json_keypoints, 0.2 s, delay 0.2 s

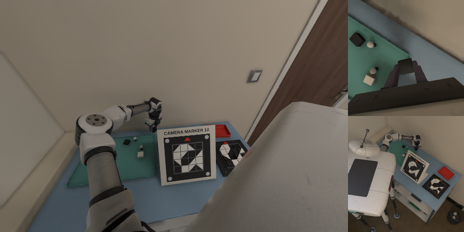R 795 -339 95, 20 4 -98, 21 -98 0, 35. Base. Head -40 37. Camera 236 -56 663, 61 -52 -60, -65 -76 0
{"arm": {"points": [771.2, -343.8, 212.3, 789.8, -312.1, 94.8, 801.1, -365.8, 94.9]}, "base": [0.0, 0.0, 0.000], "head": [-0.706, 0.645]}

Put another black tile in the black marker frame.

{"arm": {"points": [701.2, -440.3, 216.8, 724.7, -427.4, 99.4, 727.1, -447.4, 99.4]}}
